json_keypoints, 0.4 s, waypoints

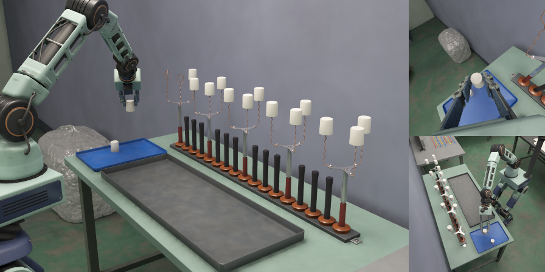R 676 333 215, 45 54 -71, 76 -65 -2, 32. Base. Camera -505 -1156 696, 70 64 -32, 67 -74 -2
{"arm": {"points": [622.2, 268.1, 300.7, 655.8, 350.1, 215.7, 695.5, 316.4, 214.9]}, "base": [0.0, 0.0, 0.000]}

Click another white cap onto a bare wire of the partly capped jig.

{"arm": {"points": [687.7, 260.9, 434.6, 759.7, 305.6, 349.0, 768.1, 287.5, 349.0]}}
